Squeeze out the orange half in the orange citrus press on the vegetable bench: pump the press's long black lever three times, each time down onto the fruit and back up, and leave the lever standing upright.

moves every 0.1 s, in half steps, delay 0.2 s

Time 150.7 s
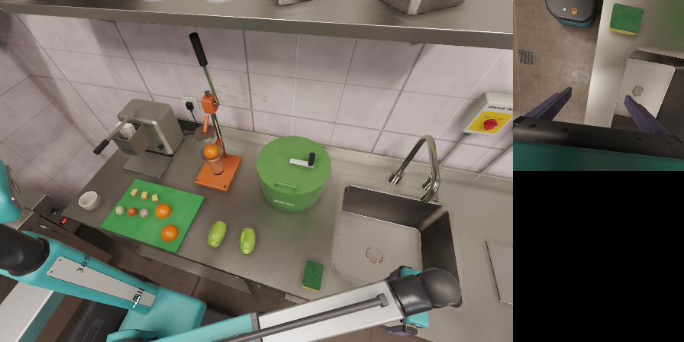C553 R589716277500600500529500596128e565652272

hold
R498494504502502498500
R493486512506504494500
R487472525513506491500
R478458541521510487500
R467446554527514487500
R458438564531516490500
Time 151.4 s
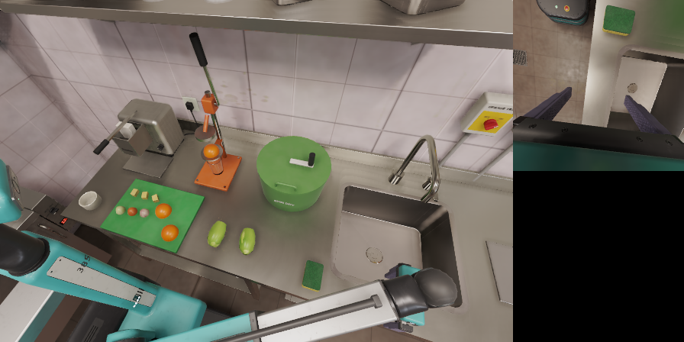C553 R586711282506599509533490594128e558647271

R454434572535516492500
R450432577534514496500
R448432579534512500500
R446434579534510502500
R444436579532508504500
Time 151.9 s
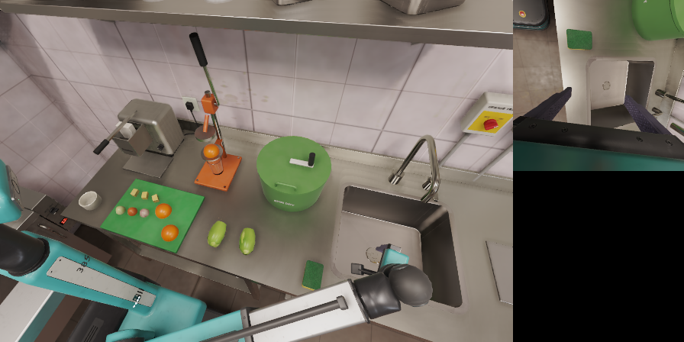C553 R574693301515592536544461581128e540637271

R441438581530506506500
R441440583530504508500
R441442583530504510500
R439442583529502512500
R437444583529500512500
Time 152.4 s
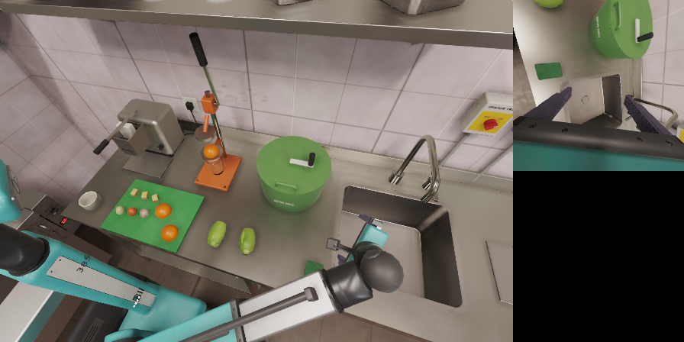C553 R558677322514580558551444565128e527631275

R437446583527498514500
R435446583525498515500
R435446583525496517500
R435448583525494517500
R435450583523494519500
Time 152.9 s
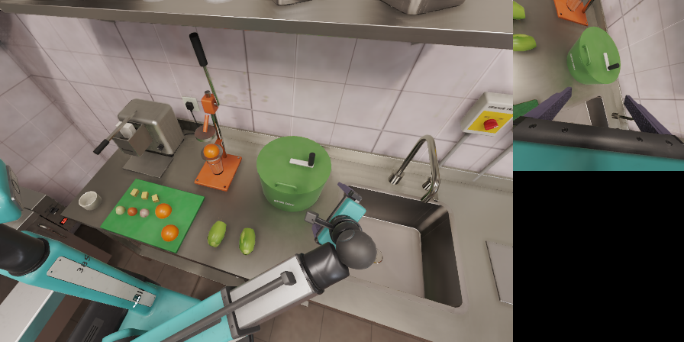C553 R541662344504565576559437551128e518628283

R433450580521492519500
R431450582519492521500
R431452582519490523460
R431454580519490523460
R433454580517488525460
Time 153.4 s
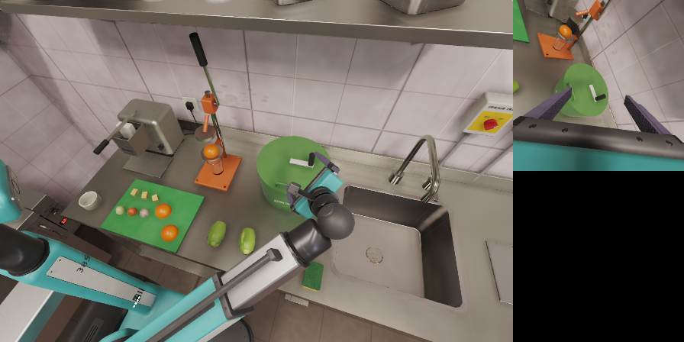C553 R523649366487550586567441544128e512626296

R431452580515488525500
R431454580515488527500
R429456580513486527460
R431456580511486527476
R432454578510486529500
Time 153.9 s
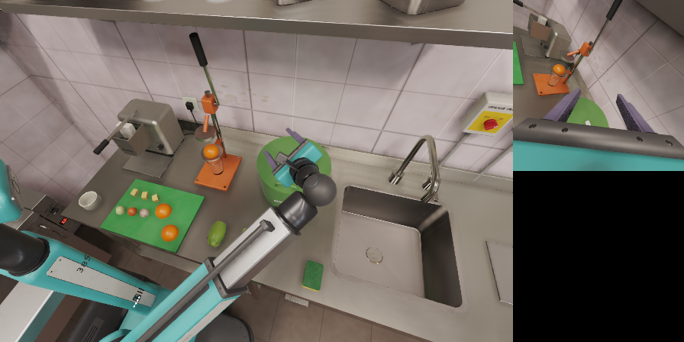C553 R505637387468533589575452545088e509625313

R430456578508484529500
R430456578506484528500
R432456578506484528500
R432456576504484528500
R432456576504482528500
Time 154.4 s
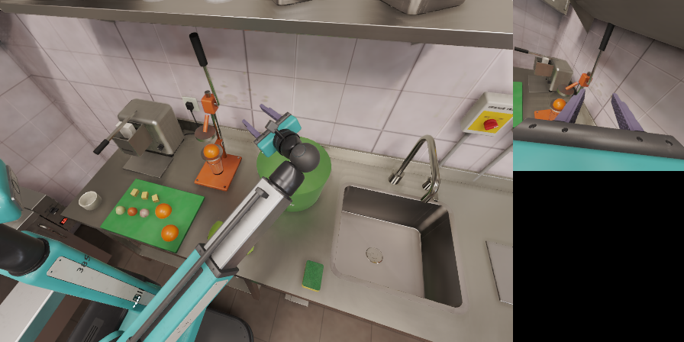C553 R486625409449517585579469553064e505624334

R434456572503484526500
R438458569501484524500
R449466555501488518500
R464476540501492510500
R479484521502496504500
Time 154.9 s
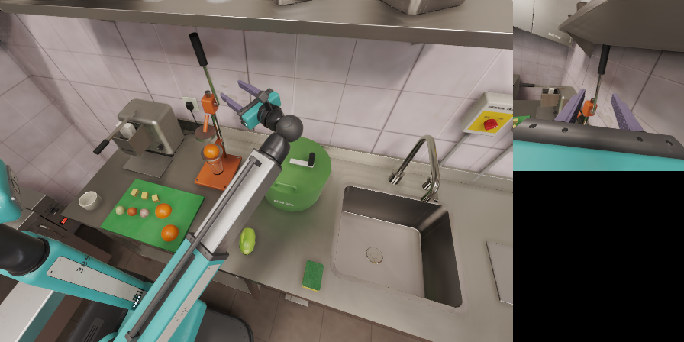C553 R469615427436503576575485564064e500623356

R492492508502498502500
hold
hold
hold
hold
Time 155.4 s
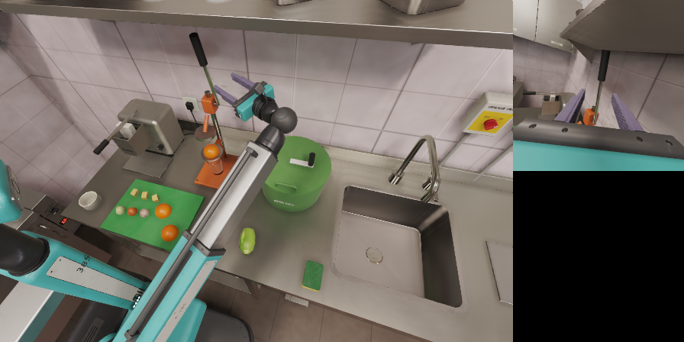C553 R466613430434501575574486566064e498622360

R487490515
R472482535
R453472557
R438468573
R431468580
R431474580
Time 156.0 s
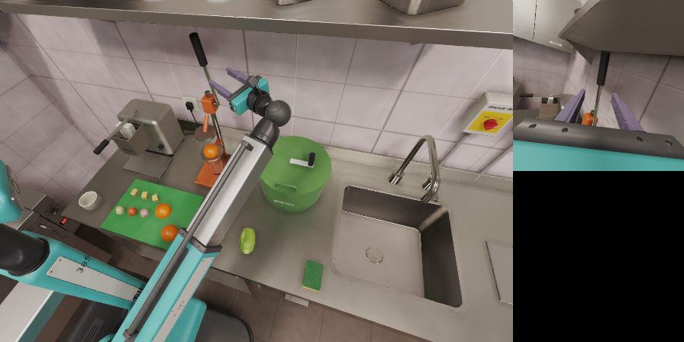C553 R459608439434501575574486566064e491617370

R438482573
R449490561500500500460
R464496544
R474498529
R487500513
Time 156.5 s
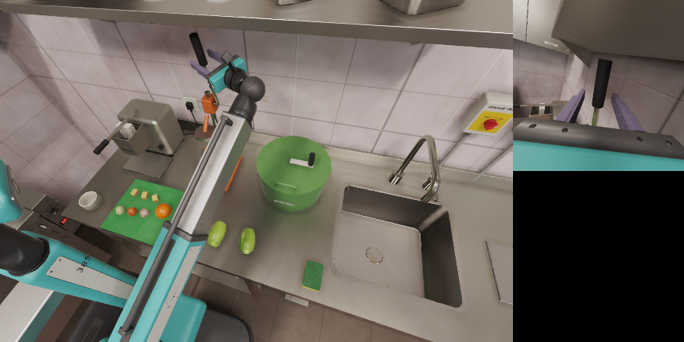C553 R443603458433501575574486566064e478613386

hold
hold
hold
hold
hold
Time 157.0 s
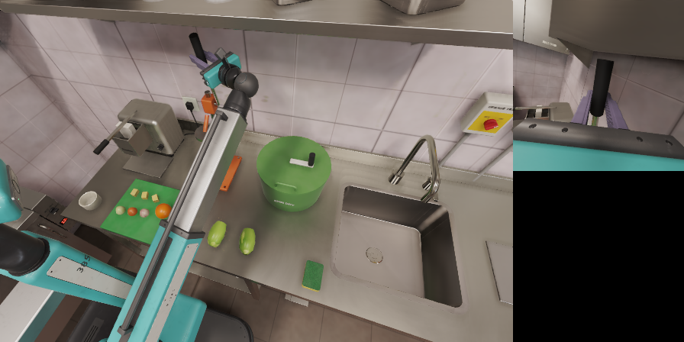C553 R440603460434501575574486566029e476613388

R495502484506498498500
R490504467514496495500
R483510449525494489500
R478516435531490486500
R476522429533488484500
R476526431533488484500
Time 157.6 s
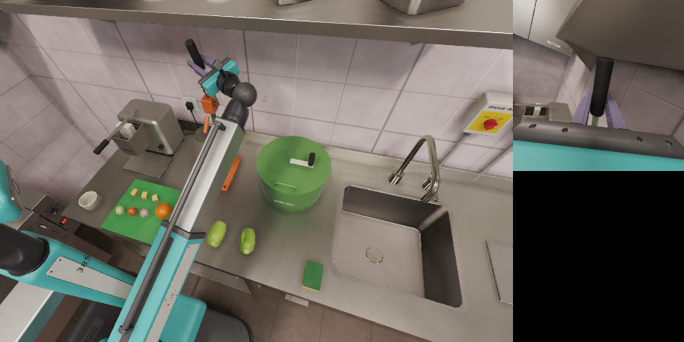C553 R437605451432492573572471563029e474620380

R478532433533490482500
R478538435531490480500
R479542439531490480500
R479546443531490480500
R481550445531490480500
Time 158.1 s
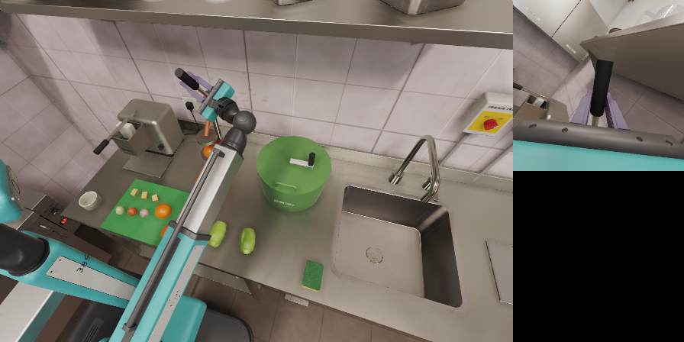C553 R431613434426480564562443554029e472636369

R481554449531492478500
R483556453531492478505
R484560457531492478500
R486564461531494476500
R488566465529496476500
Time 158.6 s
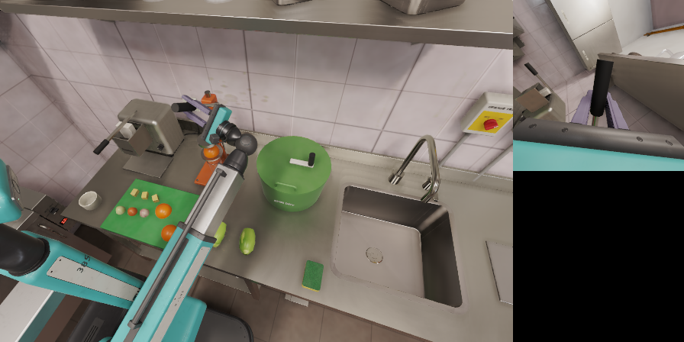C553 R427627421419474553549420536029e471652363

R490568469529496476500
R491570473531496476500
R493572480531498476500
R495572484531498476500
R497574490529500476500
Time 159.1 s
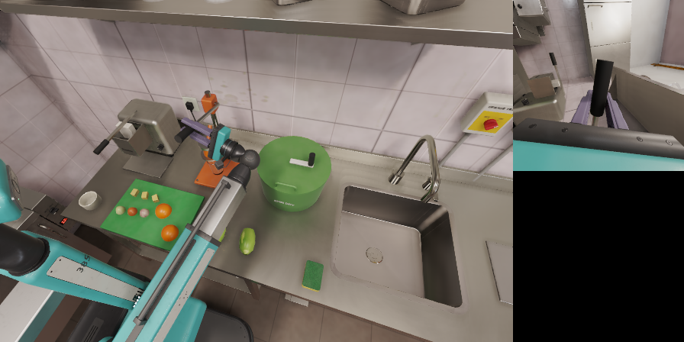C553 R424645413413475543532406510029e472667362

R498574494529500476500
R500566498527502477500
R500556502523502481500
R502542502517502485500
R502528502511502489500
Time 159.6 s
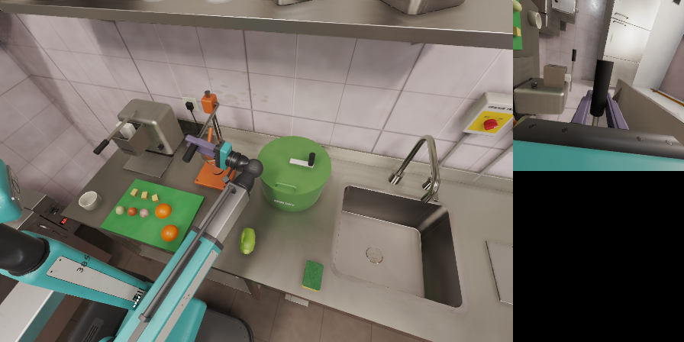C553 R423663412409478536517403484029e474680365

R502518502507502490500
hold
hold
R500500500496502500500
R500482500488502503500
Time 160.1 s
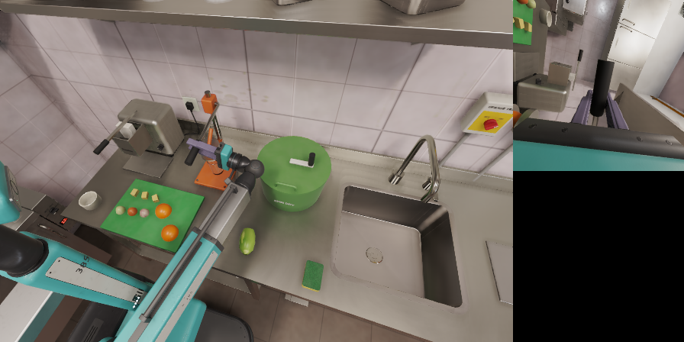C553 R423665412409480536513403481029e475681366

R500456498477502511500
R500430500469502518500
R502420504467502522500
R504420508469502524500
R505420514469504524500
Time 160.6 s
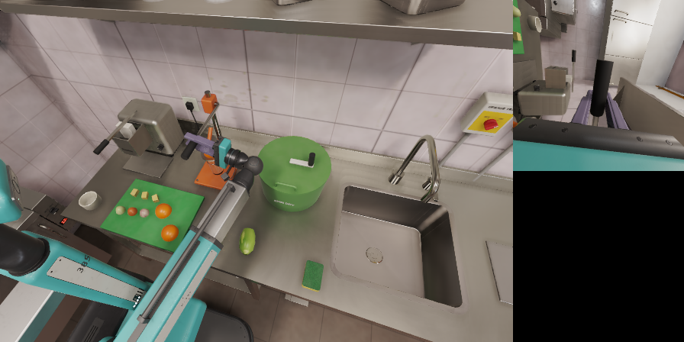C553 R423654412410481540521402501029e473671363

R507422520469504524500
R509426525469504524500
R510428531471506524500
R512430535471506524500
R512432539469506524500
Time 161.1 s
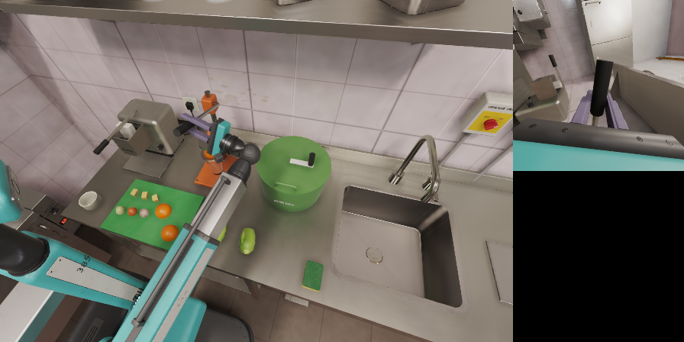C553 R425634417415479548538412529029e473655362

R514436545469508522500
R515440547469508522500
R517444551469510522500
R519448555469510520500
R519454559467510520500
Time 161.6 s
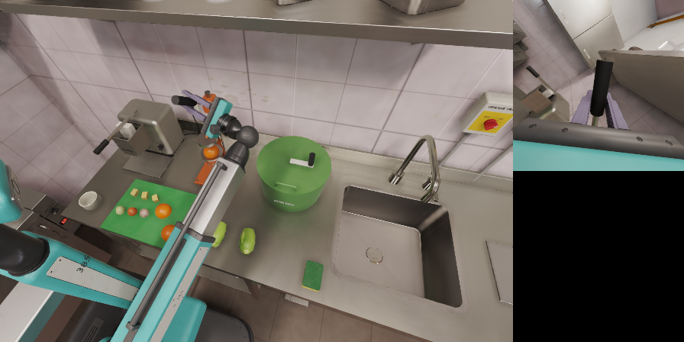C553 R429618428421481558553432551029e473640367

R521458563469510520500
R522462565469512518500
R522468567467512518500
R524472569467512518500
R524478569467512516500
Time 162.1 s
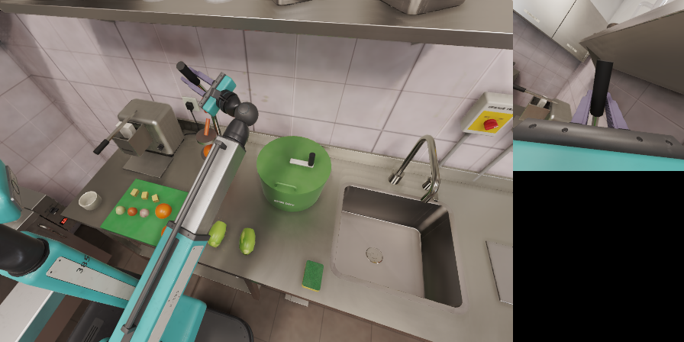C553 R435607443427489568565459564029e475625376

R522484565469512514500
R519490555475510511500
R514496541482508507500
R509500527488508505500
R500502502500506500500
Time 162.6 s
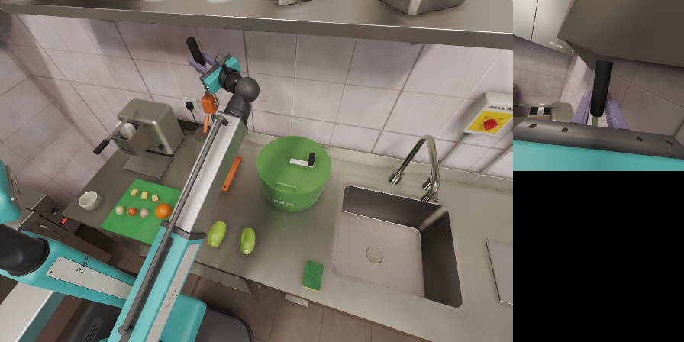C553 R440603458432500573572483567029e477614387

R491506477512502495500
R483512453525498491500
R477518437533494486500
R474526430535492484500
R474530430535488482500
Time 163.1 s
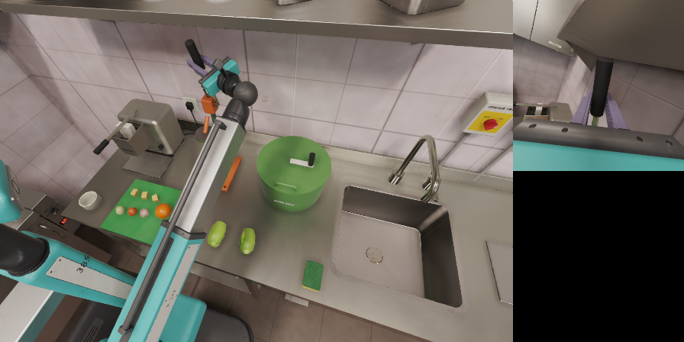C553 R437604451432493573572472564029e474620380

R474536432533488480500
R476540435533488480500
R477546439533490478500
R479550441533490478500
R481554445531492478500
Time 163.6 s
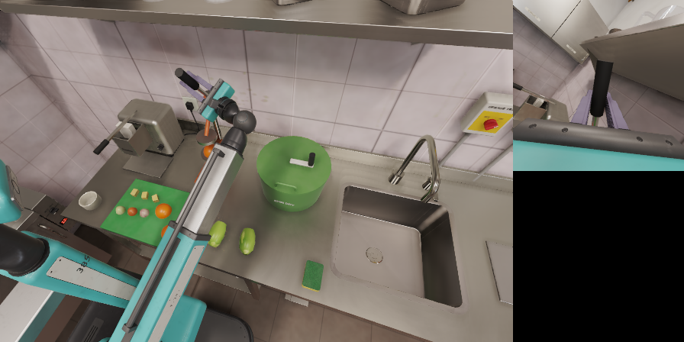C553 R431613434426480564562443554029e472636369

R481556449531492478500
R483560453531492476500
R484564457531492476500
R486566461531494476500
R488570465531494476500
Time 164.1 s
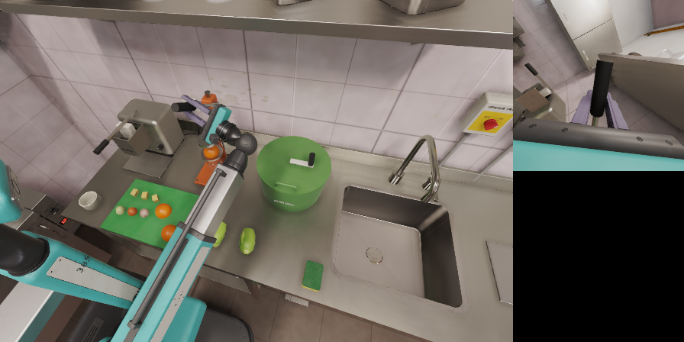C553 R427627421419475553548420536029e471651363

R490572471531496476500
R491572475531496476500
R493574482531496476500
R495576486531498476500
R498578492531500474500
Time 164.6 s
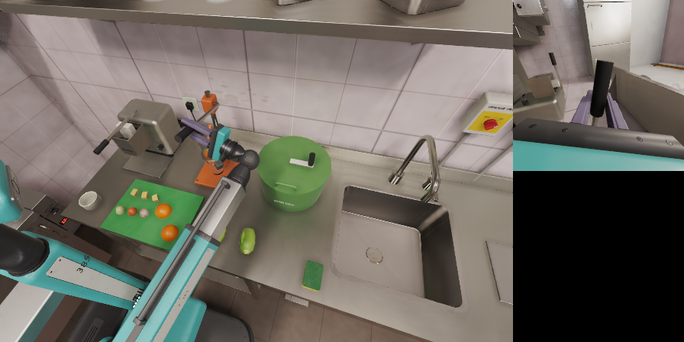C553 R424645413413475543532406510029e472667362

R500576496531500474500
R502568500527502477500
R504558504523502481500
R504542504517502485500
R504528504511502489500
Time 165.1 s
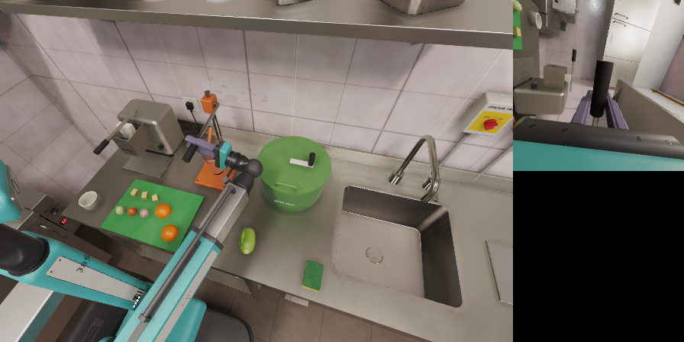C553 R423663412409478536517403484029e474680365

R504520504507502490500
hold
hold
R502502502498502500500
R502484500490502503500
